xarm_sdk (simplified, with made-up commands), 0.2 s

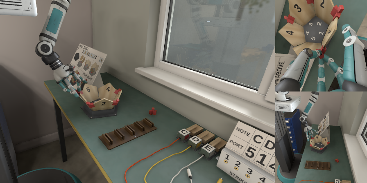R 316 17 107, 46 -29 -84, -69 48 -54, 5, tips 0 -11 146, 89 -29 145, 4 9 145, -5 10 146, -88 -29 145. Base. Camera 50 -834 486, 58 71 -40, 79 -60 7
arm.set_servo_cartesian([315.7, 17.1, 106.8, -147.1, 1.5, -124.3])
arm.set_gripper_position(29)
arm.move_thumb(0.0, -11.0, 146.0)
arm.move_index(89.4, -28.8, 145.4)
arm.move_middle(4.1, 9.2, 144.5)
arm.move_ring(-5.4, 9.7, 146.4)
arm.move_little(-88.3, -28.5, 145.3)
base.move(0.0, 0.0, 0.0)

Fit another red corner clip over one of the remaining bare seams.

arm.set_servo_cartesian([315.8, 23.1, 108.4, -145.3, -2.3, -125.3])
arm.set_gripper_position(72)
arm.move_thumb(0.0, 15.7, 126.0)
arm.move_index(89.2, -28.6, 145.5)
arm.move_middle(-6.7, -9.9, 128.6)
arm.move_ring(8.5, -14.3, 126.5)
arm.move_little(-89.1, -28.5, 145.4)
base.move(0.1, 0.0, 0.0)
